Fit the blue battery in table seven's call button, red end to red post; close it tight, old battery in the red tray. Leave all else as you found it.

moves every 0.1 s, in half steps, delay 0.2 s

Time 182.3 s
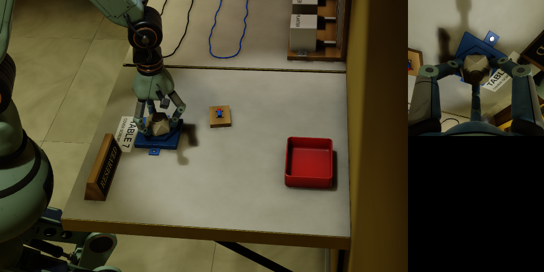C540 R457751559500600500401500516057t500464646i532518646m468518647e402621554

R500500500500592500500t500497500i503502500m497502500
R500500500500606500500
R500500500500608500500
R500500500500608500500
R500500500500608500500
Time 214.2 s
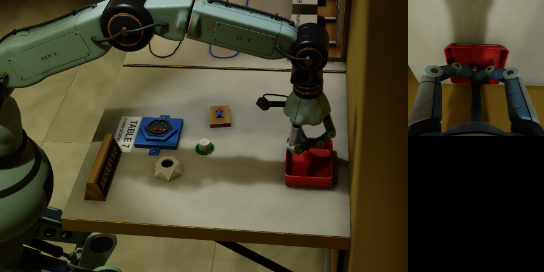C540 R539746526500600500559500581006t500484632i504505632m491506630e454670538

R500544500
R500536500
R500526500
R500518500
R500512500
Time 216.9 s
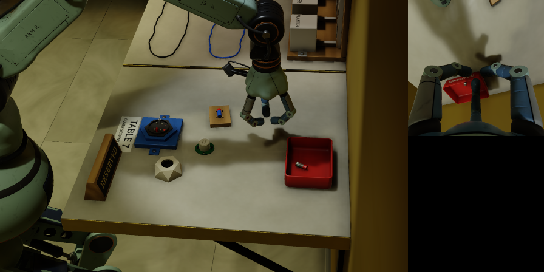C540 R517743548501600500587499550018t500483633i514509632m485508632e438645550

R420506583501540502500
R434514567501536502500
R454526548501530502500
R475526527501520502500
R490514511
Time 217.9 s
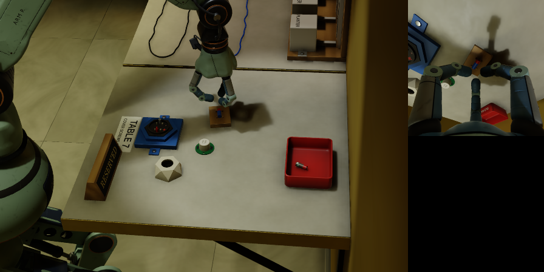C540 R492748573500600500600500506018t500483633i514509632m485508632e424634559

R504510498500502500500
R508522498
R510528498500502500500
R506526499500502500500
R504524500
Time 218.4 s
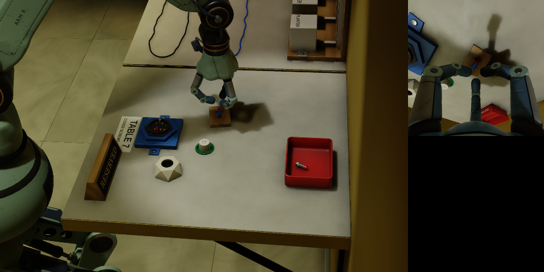C540 R493749573500600500600500505018t500483633i514509632m485508632e426635559

R502524499
R500522500
R498516501
R500510500
R500508500
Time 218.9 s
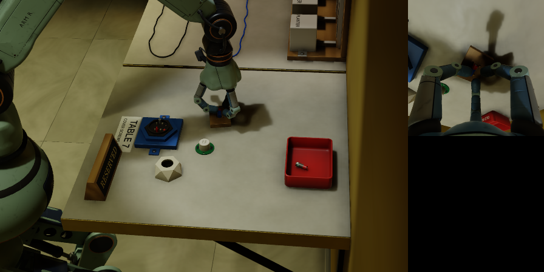C540 R494756573500600500600500504018t500483633i514509632m485508632e429638560

hold
Ri500500501
hold
Rm500501501
Ri497498501m504499501
Rm504498501
Ri496498501m504498501
Ri496498501m504498501
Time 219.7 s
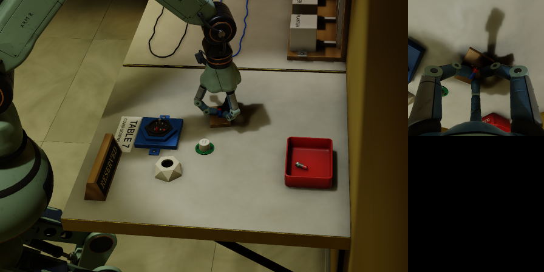C540 R495758573500600500600500504017t500483633i513508632m486508632e430639560

Ri496498501m504498501
Ri496498500m504498500
Ri496497500m499500500
Rt500501500i500499500m500499500
Rt500504498i498498498m503498498
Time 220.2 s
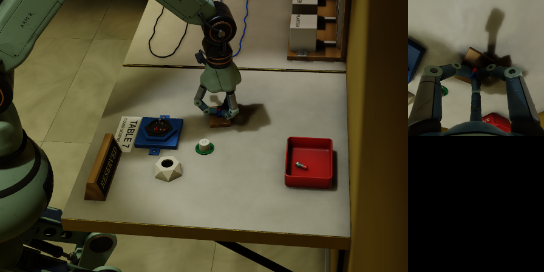C540 R495758573500600500600500504008t500483633i508505633m492505633e430638560

Rt500505498i496497497m505497497
Ri496497497
Rt500505497i495497496m505496496
R497500499
hold
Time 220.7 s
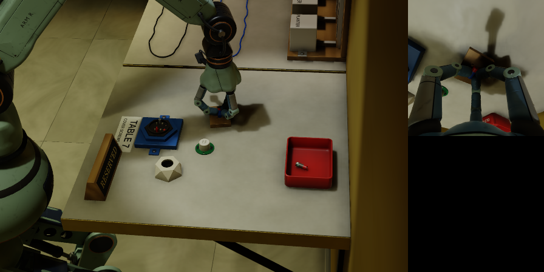C540 R495758573500600500600500504006t500483633i507505632m493505632e430639560

R500498500
R500496500
R500494500
hold
hold
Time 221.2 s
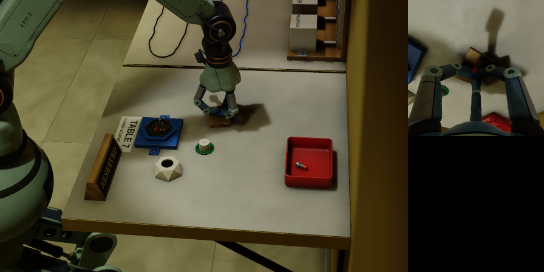C540 R494757573500600500600500504006t500484633i507505632m493505632e430638560

hold
R500496500
R500490500
R500480500
R500474500
R500464500
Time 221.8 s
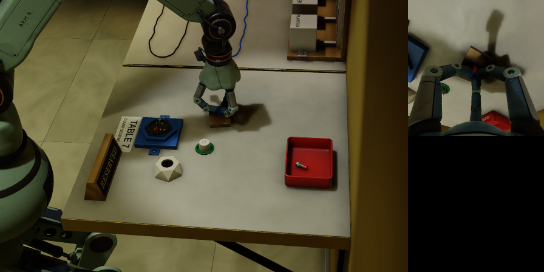C540 R494755573500600500600500504006t500483633i507505632m493505632e429638560

R497460499500494500500
R484468494500460500500
R471482490500424500500
R461492488500404500500
R454496487498398501500
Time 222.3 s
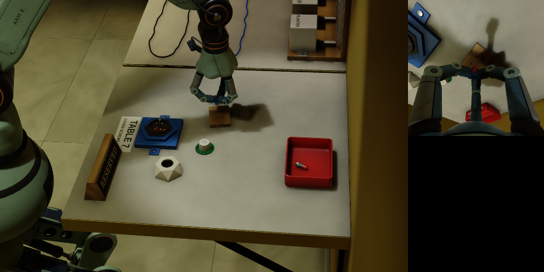C540 R492747572500600500597500525006t500484633i507505632m493505632e424633559

R452498483498398501500
R452498483501396502500
R450500484501396502500
R450500484498398501500
R450500484498396501500
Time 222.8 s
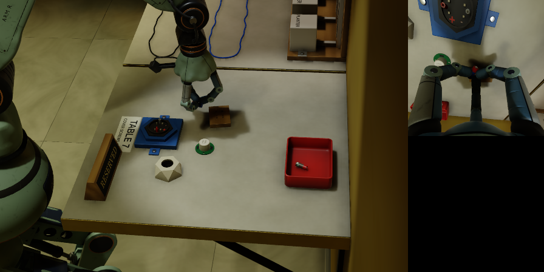C540 R479746568500600501536499593006t500484633i507505632m493505632e415628557

R452500483498396501500
R450500484500396500500
R450500484500398500500
R452502483499398503500
R457504485499400503500
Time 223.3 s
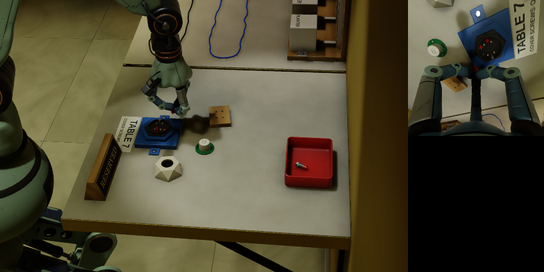C540 R466746563501600500442500582006t500484633i507505632m493505632e406623555

R461506488498408501500
R469506490500424500500
R484504494500454500500
R495502498
hold
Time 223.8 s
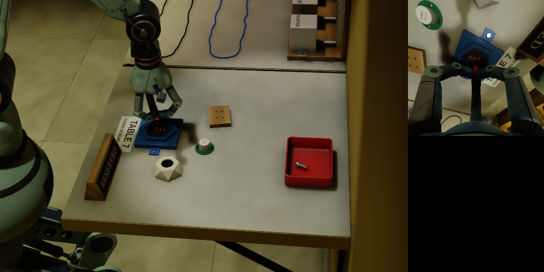C540 R456747560500600500401500514006t500484633i507505632m493505632e398620553

R500500500500500500500
hold
hold
R500510500500506500500
R500518500501510502500
R501518502
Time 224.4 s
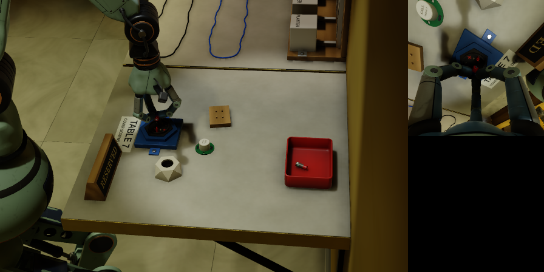C540 R455747560500600500401500511006t500484633i507505632m493505632e398620553

R501514502500502500500
R500514500
R500512500
R500510500
R500510500
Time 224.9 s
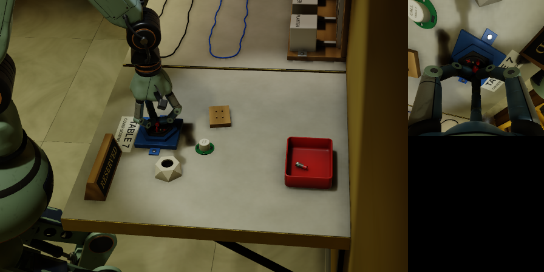C540 R455752560500600500401500516006t500484633i507505632m493505632e402621554

R500508500
R500506500
R500504500
hold
hold
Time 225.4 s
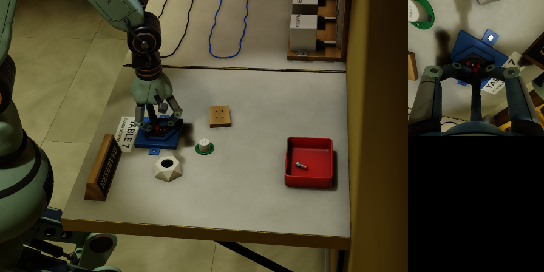C540 R455754560500600500401500516006t500484633i507505632m493505632e404622554

hold
Rt500502499i498498498m503498498
Rt500501500i499500500m501500500
Rt500498500i502501500m498501500
Rt500496500i503502500m497502500
hold
Rt500501500i505503500m495502500
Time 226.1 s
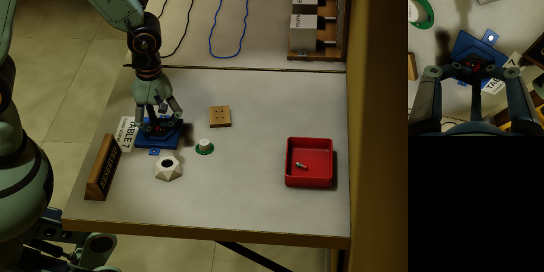C540 R455754560500600500401500516008t500482633i508505632m492505632e404622554

Rt500504500i505502500
hold
R500498500
R500496500
R500490500
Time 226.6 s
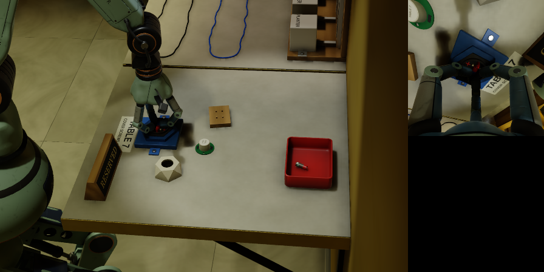C540 R455754560500600500401500516016t500484633i513508632m487508632e404622554

R500482500
R500470500
R500460500
R500464500
R500482500
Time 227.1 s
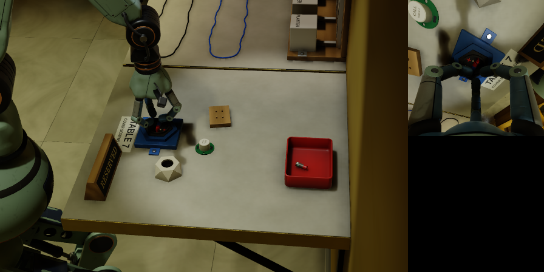C540 R455749560500600500401500516016t500484633i514508632m486508632e401621553

hold
hold
hold
R518502491500520500500t500489500i510505500m490506500
R542502480500542500500
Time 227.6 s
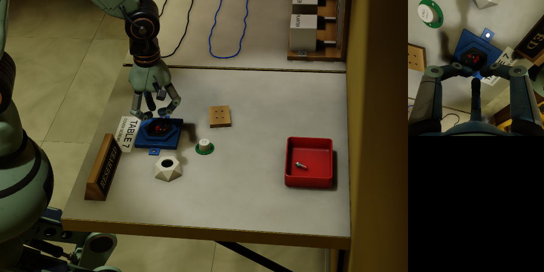C540 R455746560500600500401500516016t500484633i514508632m486508632e397619553

R566504466500564500500
R582506459500582500500i503502500
R589508455499590498500
R586510457499588498500
R567516468499568498500
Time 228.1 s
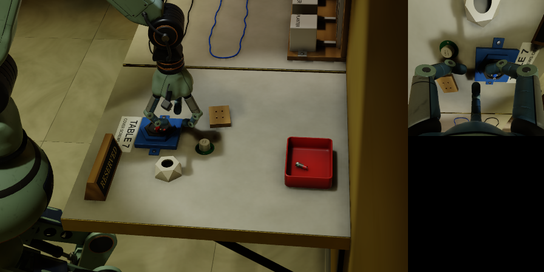C540 R471747552499600501424499564038t500473633i523513632m477513632e407623552

R545520479499546498500
R522512490499522498500
R505504497
hold
R498500501500500500500
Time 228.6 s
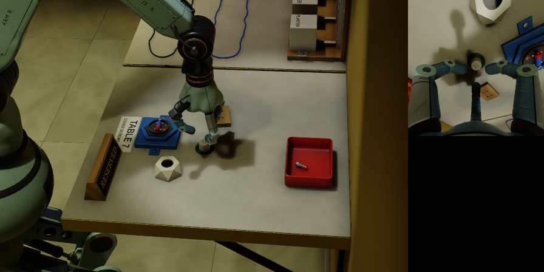C540 R484750546500600500460500592038t500473633i523513632m477514632e419630550

hold
R500502500
R500516500
R498532501498502501500
R498538501
R498536501500502500500
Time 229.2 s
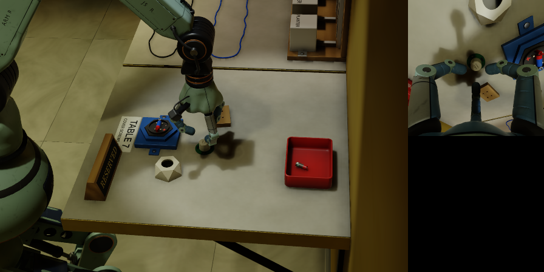C540 R484751546500600500461500592038t500473633i523513632m477514632e420630550

R500528500
R500518500
R500508500
hold
hold
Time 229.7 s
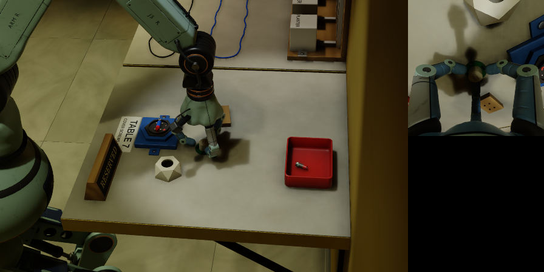C540 R484760546500600500462500592038t500473633i523513632m477514632e425634550

Rt500507500i496498500m504498500
hold
Ri496498500m504498500
Rt500503500i496498500m504497500
Rt500502500i496498500m504497500
Rt500503500i496497500m504497500
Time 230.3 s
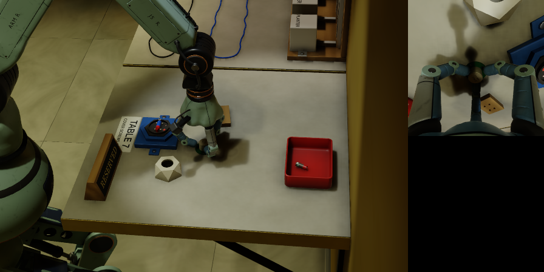C540 R484760546500600500462500592029t500480633i520512632m480512632e425634550

Rt500503500i496497500m504498500
Rt500500499i499499499m502499499
Rt500501498i496498497m504498497
Rt500504496i494497495m507496495
Ri493497496
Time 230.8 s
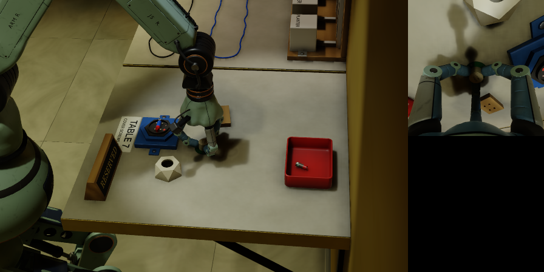C540 R484760546500600500462500592022t500481633i517509633m484509633e425634550

R500490500
R500478500
R500462500
R496452502
R481448511
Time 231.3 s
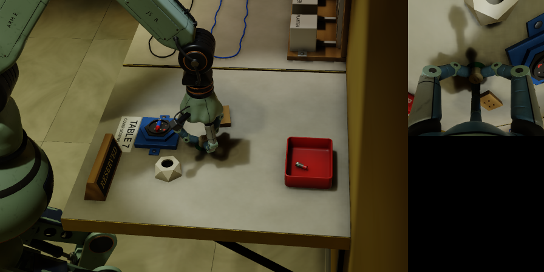C540 R484757546500600500462500592020t500482631i516509632m484509632e424633550

R461456521
R438472532
R421488540
R418498541
R425502538500502500500
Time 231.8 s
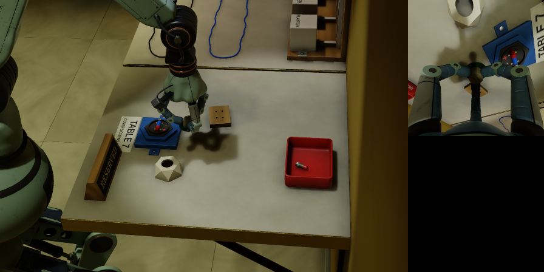C540 R476746550500600500462500592020t500482631i516509632m484509632e411625552

R441508530
R457510521
R478508510
hold
R500500500501500502500
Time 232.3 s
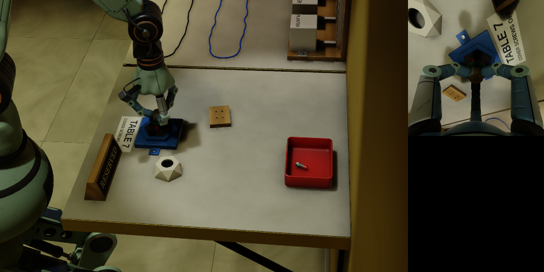C540 R457748559501600499463501593020t500482631i516509632m484509632e399620553

hold
hold
R502506499500498500500
R502510499
R500510500500498500500t500503499i494496496
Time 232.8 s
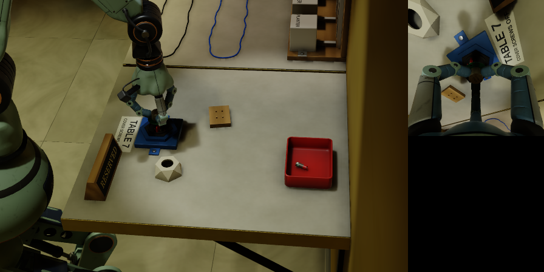C540 R457748559500600500463500593020t500482631i516509632m484509632e399620553

R500510500
R500510500
R500508500
R500508500
R500506500
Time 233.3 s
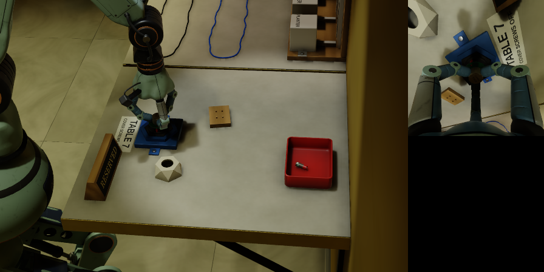C540 R457751559500600500461500592020t500482632i516508632m484509632e402621554

R500504500
hold
hold
Rt500503499i495498498m505497497
Rt500501499i498499499m502499499
Rt500499500i501500500m499501500
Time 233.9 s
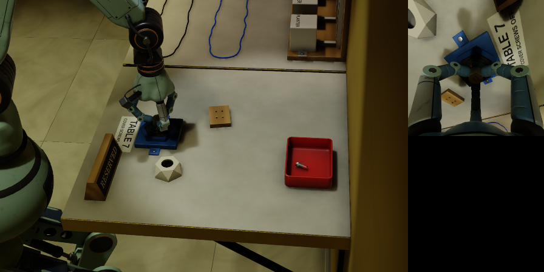C540 R457752559500600500461500592020t500482632i516508631m484509632e403622554

Rt500497500i503501500m497502500
Rt500495500i504502500m496503500
Rt500493500i506504500m494504500
Rt500496500i504503500m496503500
hold
